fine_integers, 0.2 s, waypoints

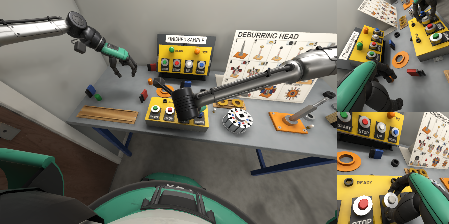R 399 -12 77, 11 16 -98, 83 -55 0, 30, tips 15 24 124, 23 69 125, 6 69 125, -10 43 56, -22 42 51. L 539 283 136, 0 1 -100, -37 93 1, 46, tips 15 -16 124, 24 -77 126, 6 -77 126, -10 -40 66, -21 -39 60. Base. Head 9 49. Camera 120 12 467, 57 10 -82, 15 -99 -1
39902,-1226,7739,-26736,-14351,-2615,3020,1456,2419,12423,2338,6947,12536,596,6930,12470,-993,4312,5610,-2166,4150,5112,53868,28260,13579,5864,-30839,-92,4607,1513,-1631,12438,2420,-7733,12576,564,-7743,12584,-1018,-3994,6568,-2144,-3896,5955,0,0,0,1490,8586

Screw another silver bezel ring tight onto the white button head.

39788,-1163,7504,-29884,-7291,-2808,1503,1656,3919,12123,2238,6347,12436,696,6430,12370,-1018,4266,5563,-2120,4130,5157,53850,28247,13366,5865,-30813,-106,4576,1575,-1622,12432,2419,-7775,12576,566,-7682,12582,-1021,-3999,6585,-2065,-3910,5943,-6,-13,1,1481,8571
